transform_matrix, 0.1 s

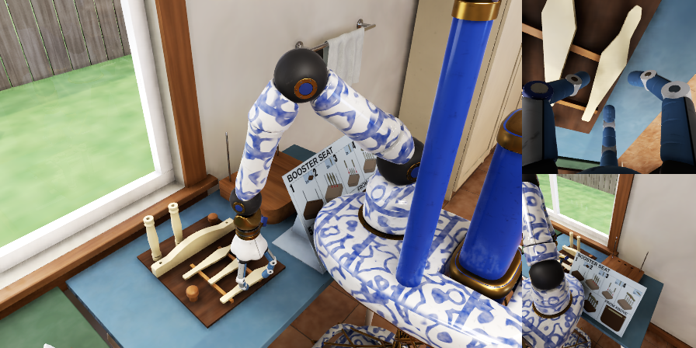R 296 265 51, 0 -1 -100, -98 18 0, 55, tips 0 -36 146, 31 18 147, -31 18 147. Base. Camera -248 779 867, 58 -60 -55, -73 -68 -3
matrix: -0.175 -0.985 -0.001 0.296 -0.984 0.175 -0.011 0.265 0.011 -0.001 -1.000 0.051; gripper: 0.055; thumb: 0.000 -0.036 0.146; index: 0.031 0.018 0.147; middle: -0.031 0.018 0.147
base: 0.000 0.000 0.000

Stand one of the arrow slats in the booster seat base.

matrix: -0.175 -0.985 -0.001 0.295 -0.985 0.175 -0.009 0.264 0.009 -0.001 -1.000 0.037; gripper: 0.057; index: 0.032 0.018 0.147; middle: -0.031 0.019 0.147
